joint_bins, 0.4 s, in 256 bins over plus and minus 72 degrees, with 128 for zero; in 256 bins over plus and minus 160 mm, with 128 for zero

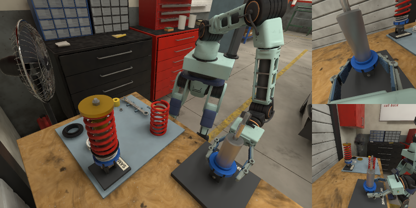R joints -35 63 12 104 -118 71 -17, 600 242 84, 89 -27 -36, -29 -96 -1, 93. Torso joints 404. Base. Camera 992 167 552, -73 -35 -59, -47 88 5

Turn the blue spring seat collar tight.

133 127 124 128 122 122 129 172 128 128 128 128
